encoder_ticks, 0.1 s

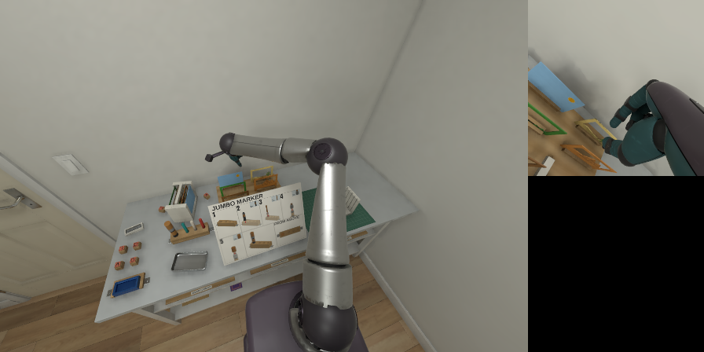R joints 14 57 62 76 89 -57 -132, 701 163 287, 9 -28 -96, 98 21 3, 6, tips 15 32 125, 15 61 125, 6 44 75, -10 40 66, -21 39 59. Torso joints 810. Base. Camera 24 142 856, 70 -11 -71, -15 -99 0
2207,2696,2754,2908,3060,1400,541,6,15,32,125,15,61,125,6,44,75,-10,40,66,-21,39,59,810,0,0,2048

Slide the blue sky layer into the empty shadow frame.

2050,2759,2648,2822,2944,1341,604,6,15,32,124,15,62,125,6,44,74,-10,40,66,-21,39,59,810,0,0,2048
